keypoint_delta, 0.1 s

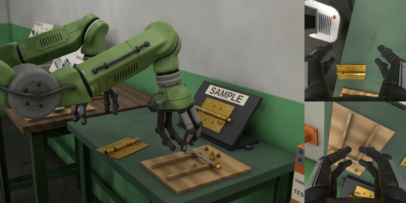R 72 346 827, 20 98 -3, -79 18 58, 16, tips 18 -16 147, 18 16 147, -18 16 147, -18 -16 147. L -171 344 1050, 0 100 0, 67 0 74, 104, tips 18 60 147, 18 -60 147, -18 -60 147, -18 60 147. Base. Camera 415, 0 28 96, 100 0 0

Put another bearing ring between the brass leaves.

R524507488468508496478500509m500500500r500499500 L500500500503500503497500497t500500500i500500500m500500500r500500500 B500500500
